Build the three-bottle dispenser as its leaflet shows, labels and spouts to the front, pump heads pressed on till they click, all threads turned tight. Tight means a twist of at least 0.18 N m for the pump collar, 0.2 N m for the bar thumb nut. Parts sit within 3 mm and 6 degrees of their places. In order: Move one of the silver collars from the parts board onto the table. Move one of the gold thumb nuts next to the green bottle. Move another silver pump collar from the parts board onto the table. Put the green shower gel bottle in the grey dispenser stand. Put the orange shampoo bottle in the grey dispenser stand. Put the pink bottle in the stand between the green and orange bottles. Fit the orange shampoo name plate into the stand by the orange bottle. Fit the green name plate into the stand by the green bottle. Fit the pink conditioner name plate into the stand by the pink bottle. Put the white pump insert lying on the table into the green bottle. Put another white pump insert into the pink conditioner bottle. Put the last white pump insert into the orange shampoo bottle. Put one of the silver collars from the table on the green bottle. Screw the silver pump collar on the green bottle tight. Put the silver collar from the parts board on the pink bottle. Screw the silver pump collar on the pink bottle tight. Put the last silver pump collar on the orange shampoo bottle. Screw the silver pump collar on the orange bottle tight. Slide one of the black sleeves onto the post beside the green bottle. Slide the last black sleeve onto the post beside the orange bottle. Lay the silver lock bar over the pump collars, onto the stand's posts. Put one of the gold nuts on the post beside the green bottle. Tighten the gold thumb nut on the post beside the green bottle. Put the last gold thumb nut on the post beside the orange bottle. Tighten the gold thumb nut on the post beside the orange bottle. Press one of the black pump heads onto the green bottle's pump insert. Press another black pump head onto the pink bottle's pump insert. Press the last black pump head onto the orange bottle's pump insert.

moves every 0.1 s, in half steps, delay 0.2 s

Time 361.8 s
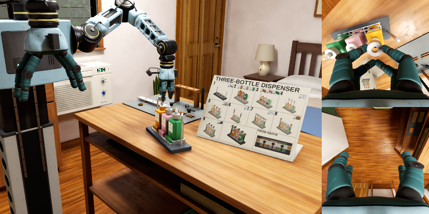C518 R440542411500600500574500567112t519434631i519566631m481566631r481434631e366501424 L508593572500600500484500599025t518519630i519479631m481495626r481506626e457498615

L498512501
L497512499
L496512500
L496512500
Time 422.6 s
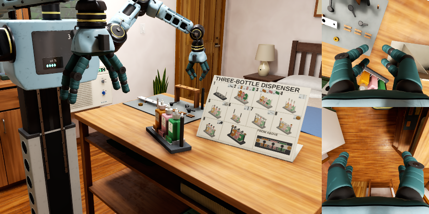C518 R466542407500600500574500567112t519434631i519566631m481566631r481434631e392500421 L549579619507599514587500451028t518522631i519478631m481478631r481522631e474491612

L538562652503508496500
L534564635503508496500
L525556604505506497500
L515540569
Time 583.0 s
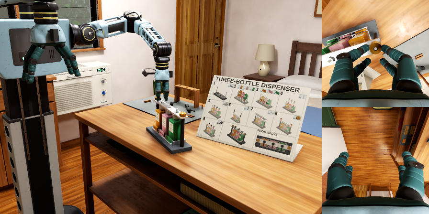C518 R427542451500600500574500567112t519434631i519566631m481566631r481434631e352501465 L503596583500600500488500599023t518519632i519480632m481482632r481518632e464513644

Lt500484494i500520491m500519491r500481491
Lt500483493i500522490m500519491r500481491
L497496499499508498500i500522490m500512494r500488494
L496496493499548498500t500484494
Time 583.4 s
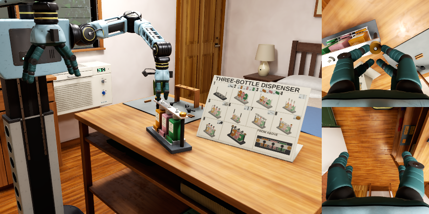C518 R427542451500600500574500567112t519434631i519566631m481566631r481434631e352501465 L503596583500600500488500599020t518518631i519482631m481493627r481507628e464513644

L496496484500594500500i500523490
L492498480502630499500
L489498479502646499500
L483496480502652499500
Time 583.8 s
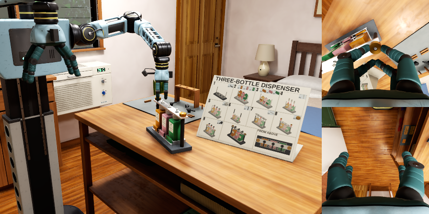C518 R427542451500600500574500567112t519434631i519566631m481566631r481434631e352501465 L503596583500600500509500600019t518518631i519482631m481494627r481506627e464514644

L479496482500656500500
L476496488500656500500
L473498491500656500500
L471496497502656499500
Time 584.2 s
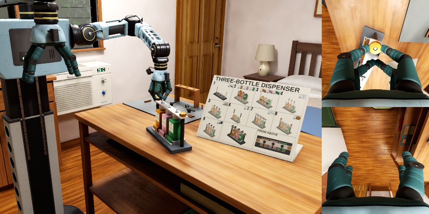C518 R427542451500600500574500567112t519434631i519566631m481566631r481434631e352501465 L501596579500600500579500562019t518517631i519482631m481494627r481506627e465518644

L472496503502656499500
L472496508502656499500
L475496513500656500500
L478496518500656500500
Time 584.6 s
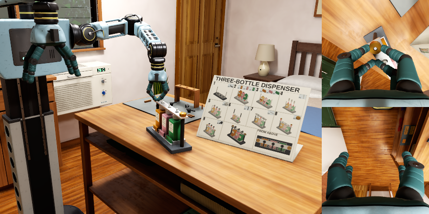C518 R427542451500600500574500567112t519434631i519566631m481566631r481434631e352501465 L497596578501600500598499480019t518517631i519482631m481494627r481506627e465516644

L482496521500656500500
L487496523502658499500
L492496524502658499500
L498496526502656499500
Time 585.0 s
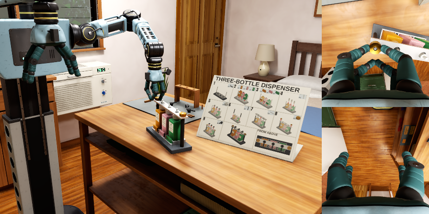C518 R427542451500600500574500567112t519434631i519566631m481566631r481434631e352501465 L494596581500600499549499413019t518517631i519482631m481494627r481506627e463511645

L501496524502656499500
L507496523502656499500
L513496520500656500500
L517496516500656500500
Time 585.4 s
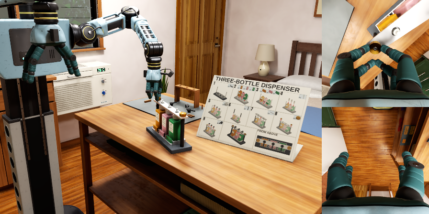C518 R427542451500600500574500567112t519434631i519566631m481566631r481434631e352501465 L494596584500600500466500406019t518517631i519482631m481494627r481506627e461507646

L520496512500656500500
L522496507502658499500
L522496502501658497500
L521496496499656498500
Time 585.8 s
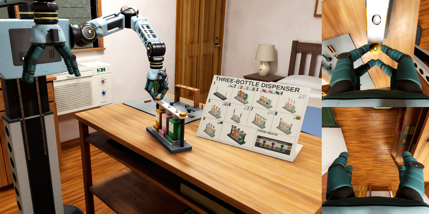C518 R426542451500600500574500567112t519434631i519566631m481566631r481434631e352501465 L496596587500600500406500465019t518517631i519482631m481494627r481506627e460507646

L519496493500648500500
L512496494500608500500
L506496495500562500500
hold
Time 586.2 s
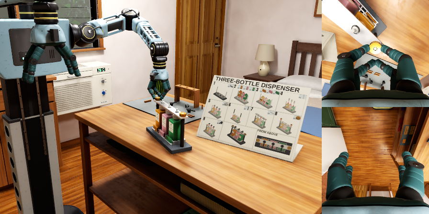C518 R427542451500600500574500567112t519434631i519566631m481566631r481434631e352501465 L500596587500600500412500547019t518517631i519482631m481494627r481506627e461511646

hold
hold
L498496501
hold
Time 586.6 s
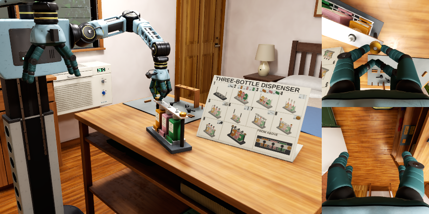C518 R427542451500600500574500567112t519434631i519566631m481566631r481434631e352501465 L501596586500600500428500569019t518517631i519482631m481494627r481506627e462512646

Lt500489496i500518492m500508496r500492496
Lt500496499i500506498m500503499r500497499
Lt500501500i500499500m500499500r500501500
Lt500503500i500497500m500497500r500503500
Lt500505500i500495500m500495500r500505500
Lt500507500i500493500m500488502r500512502
Lt500505500i500496500m500487503r500513503
Lt500501500m500488503r500512503
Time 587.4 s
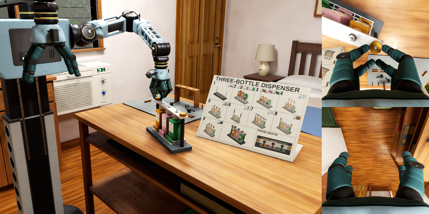C518 R427542451500600500574500567112t519434631i519566631m481566631r481434631e352501465 L502596586500600500428500569026t518521631i519479631m481491627r481509627e462512646

L496498500500494500500r500508502
L491496505500458500500m500495501
L484492508500414500500
L478492509500382500500
